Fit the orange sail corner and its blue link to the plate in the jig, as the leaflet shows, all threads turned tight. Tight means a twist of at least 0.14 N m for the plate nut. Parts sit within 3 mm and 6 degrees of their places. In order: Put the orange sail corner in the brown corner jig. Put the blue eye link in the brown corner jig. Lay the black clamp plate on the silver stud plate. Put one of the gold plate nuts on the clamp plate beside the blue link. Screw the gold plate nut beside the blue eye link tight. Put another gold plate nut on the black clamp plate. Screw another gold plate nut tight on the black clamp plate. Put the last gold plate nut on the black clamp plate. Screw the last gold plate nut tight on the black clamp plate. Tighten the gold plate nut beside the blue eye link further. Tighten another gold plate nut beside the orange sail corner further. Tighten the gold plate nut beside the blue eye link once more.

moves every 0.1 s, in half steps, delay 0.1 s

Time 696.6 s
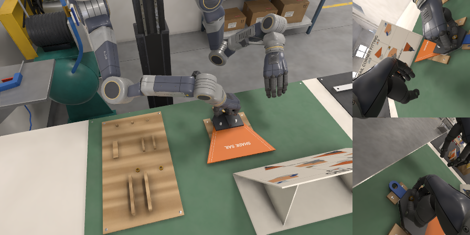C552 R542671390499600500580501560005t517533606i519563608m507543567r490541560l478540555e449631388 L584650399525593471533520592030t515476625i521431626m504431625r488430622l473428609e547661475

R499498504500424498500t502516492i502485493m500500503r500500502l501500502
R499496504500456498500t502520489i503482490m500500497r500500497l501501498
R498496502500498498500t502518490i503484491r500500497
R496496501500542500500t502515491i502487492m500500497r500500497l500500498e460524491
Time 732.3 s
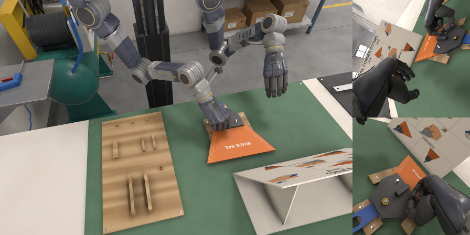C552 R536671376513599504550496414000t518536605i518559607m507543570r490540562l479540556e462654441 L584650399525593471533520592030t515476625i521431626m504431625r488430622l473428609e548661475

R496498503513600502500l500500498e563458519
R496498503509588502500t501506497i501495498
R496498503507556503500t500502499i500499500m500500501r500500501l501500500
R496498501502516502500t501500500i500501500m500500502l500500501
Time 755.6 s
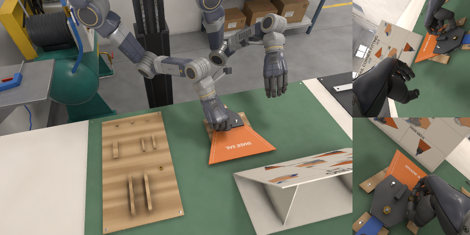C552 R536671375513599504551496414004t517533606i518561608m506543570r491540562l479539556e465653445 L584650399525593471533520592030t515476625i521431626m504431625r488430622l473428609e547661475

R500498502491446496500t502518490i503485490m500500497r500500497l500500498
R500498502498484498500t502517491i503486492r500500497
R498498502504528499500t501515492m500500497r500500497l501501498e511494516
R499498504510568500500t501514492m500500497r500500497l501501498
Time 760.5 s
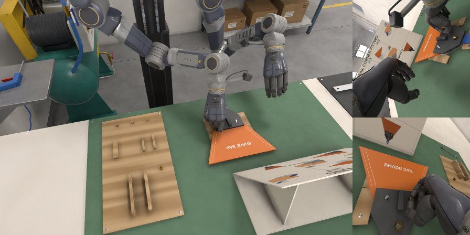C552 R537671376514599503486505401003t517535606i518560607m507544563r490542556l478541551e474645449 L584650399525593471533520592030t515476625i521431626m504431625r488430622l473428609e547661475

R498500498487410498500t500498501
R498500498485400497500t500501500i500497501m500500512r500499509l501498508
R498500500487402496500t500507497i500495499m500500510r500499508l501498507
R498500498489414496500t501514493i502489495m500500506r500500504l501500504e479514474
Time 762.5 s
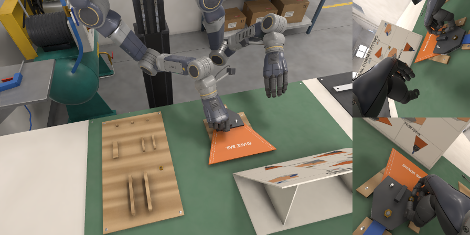C552 R537671375513599504551496414004t519533606i518561607m506543570r490540562l478539557e464653445 L584650399525593471533520592030t515476625i521431626m504431625r488430622l473428609e547661475

R500500502491446496500t501516492i502487492m500500497r500500497l501501498
R500498502497484496500m500500497r500500497
R498498502504530501500t502515492i503487493m500500497r500500497l501501498
R498500502511566502500t501515492m500500497r500500497l500501498e522488530
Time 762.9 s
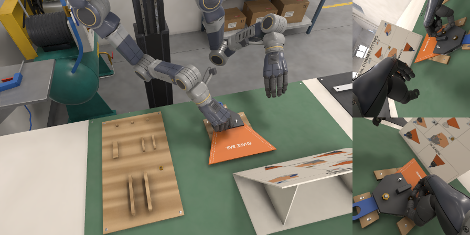C552 R537671375514599503575491435001t518536605i518560607m506543570r490540562l479540556e462654442 L584650399525593471533520592030t515476625i521431626m504431625r488430622l473428609e547661475

R499500504513590502500t501514492l500500498
R501500506513602504500t500513493i499489494m500500497r500501497l500500498
R501500504513600504500t501511494i497491495m500500497r500501497l500501498
R498500502511588502500t501508495i498493496m500500498r500500498l500500499
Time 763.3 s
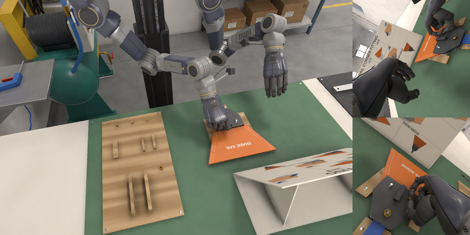C552 R537671376514599504515502401000t517536606i521559607m506543566r490541559l479540553e472647449 L584650399525593471533520592030t515476625i521431626m504431625r488430622l473428609e548661475

R496500501507556503500t501503499i502497499m500500501r500499501
R496498501502516502500t500500499i504500500m500500502l500499501
R496500501496470499500t500498500i503502501
R498500498491434498500t500497501i502504500
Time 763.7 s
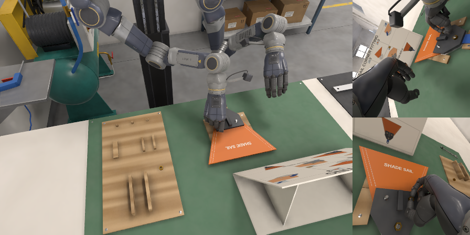C552 R537671376514599503483506402001t518535606i521559607m506543566r490540559l478540553e476643449 L584650399525593471533520592030t515476625i521431626m504431625r488430622l473428609e548661475

R498500498487410498500i501503500
R498500498485400497500t499502499i498499499m500500507r500500507l501499506e453536487
R498500498487402496500t500510496i497492497m500500505r500501505l501499504
R498500498489414496500t501517491i498485493m500501502r500501501l501500501
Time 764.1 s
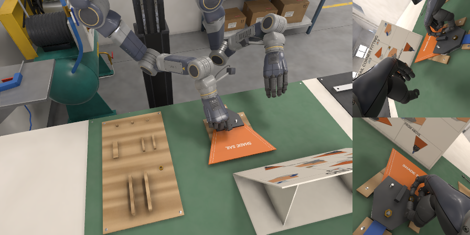C552 R537671376513599503543497410005t518533606i522562607m506543568r490540560l478540555e466652447 L584650399525593471533520592030t515476625i521431626m504431625r488430622l473428609e548661475

R500498498491446496500t502518490i501484491m500500497r500500497
R498498500498484498500t502516491i503485492r500500497
R498500500504530501500t501516491i503486492m500500497r500500497l500500498
R498500500511568502500t501514492i503487492m500500497l500500498
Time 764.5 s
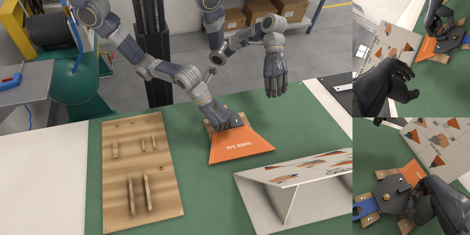C552 R537671375513599503576492435001t519536606i518560607m506543569r490540561l479540556e463654443 L584650399525593471533520592030t515476625i521431626m504431625r488430622l473428609e548661475

R496502503513592502500t500513493i502488493m500500497r500500497l500501498
R496502503513602502500t500511493i502490494m500500497r500501497l500501498e546464530
R496502503513600504500t500510494i501491495m500500497l500501498
R496500503513588504500t500508496i502493497m500500499
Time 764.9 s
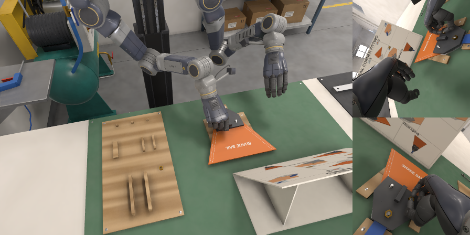C552 R537671376514599503514501401001t518535606i518559607m506543565r491541558l479541553e472647450 L584650399525593471533520592030t515476625i521431626m504431625r488430622l473428609e547661475

R496500503506554501500t500503499i500498499m500500501r500499501l500500501
R496500503502514500500t500499500i499501500m500500502
R498500500496468501500t500498500i499503500
R498500498492432500500t500496501i499503500
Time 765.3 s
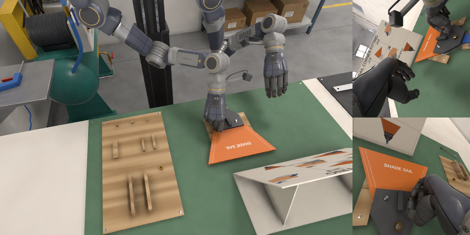C552 R537671376514599503482505402002t518535606i519560607m506543565r491540558l478541553e476643450 L584650399525593471533520592030t515476625i521431626m504431625r488430622l473428609e547661475

R498500498489410496500
R498500498487400494500t499500500i500497501m500500508r499500508l501498506
R498498498485402497500t500505498i501496499r499500507e463528477
R500498500487414496500t500513494i502490495m500500504r500501503l500499503
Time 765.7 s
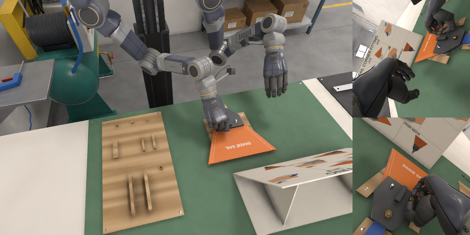C552 R537671375514599504543498410005t518532606i518562607m506543567r490540560l479540554e466651447 L584650399525593471533520592030t515476625i521431626m504431625r488430622l473428609e547661475

R500498500491444496500t502517492i503487492m500500497r500501497l500500498
R500498500497482496500m500500497r500500497l501500497
R498498502504530499500t501515492i502487493m500500497r500500497l501501497
R499500504509568502500m500500497r500500497
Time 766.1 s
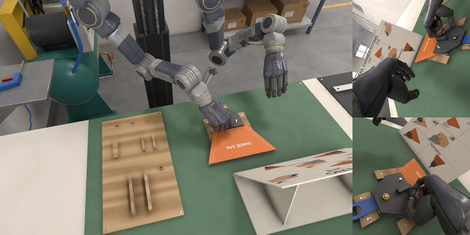C552 R537671375514599504573492432000t519536606i522560607m506543570r490540562l479539556e463653444 L584650399525593471533520592030t515476625i521431626m504431625r488430622l473428609e548661475

R499500504513590502500t500511494i498490495l500501498
R499500504515602501500t500510494i497491495m500500497r500501497l500500498e548462529
R498500502513600504500m500500497l500500498
R496500503511588504500t500507496i500494497m500500498
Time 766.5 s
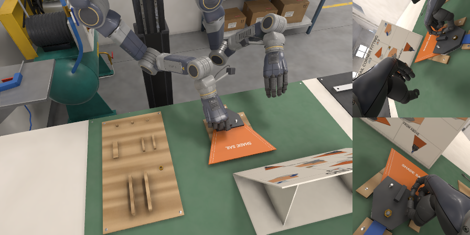C552 R537671376514599504523500403000t518536606i520560607m506543567r490541559l479540554e469649449 L584650399525593471533520592030t515476625i521431626m504431625r488430622l473428609e547661475

R496500501507554503500t501503498i501498499m500500501r500500501l500500501
R496500501502514500500t501500500i501501500
R496500501496468499500t501498500i501503500
R498500498491432498500t500497501i501504501
